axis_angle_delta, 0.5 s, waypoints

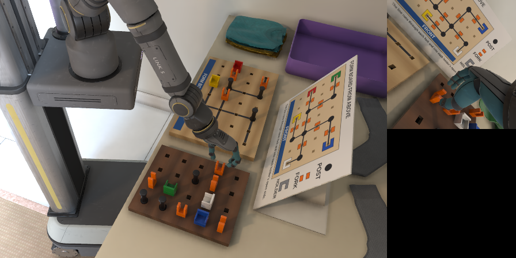R 422 -235 847, 0 0 -100, 94 -34 0, 34, tips 12 16 105, 18 63 105, 4 63 105. Base. Camera 304 -762 1573, 4 65 -76, 100 0 6

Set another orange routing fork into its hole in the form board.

position: 0.0 0.1 -2.5; gripper: 2.3; thumb: 0.0 0.6 0.0; index: 0.0 -0.5 0.0; middle: 0.0 -0.5 0.0
base: 0.0 0.0 0.0
